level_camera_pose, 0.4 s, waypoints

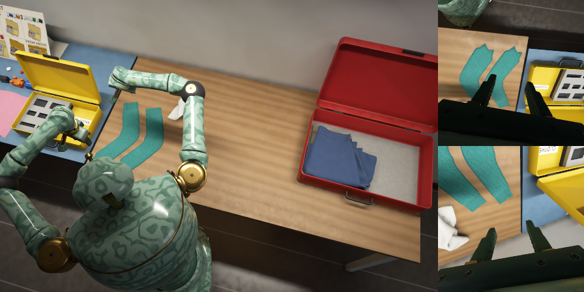R -443 1191 874, -24 88 40, -94 -31 12, 55. L -582 1184 614, -6 99 11, -92 -9 39, 55. Base. Camera 1457, -2 90 44, 100 2 0
R389798468476588540406469512055 L355796403494599511408491539055 B500500500

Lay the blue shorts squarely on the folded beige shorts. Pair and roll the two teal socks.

R389821469476589540406469512055 L354820404495599511408491539055
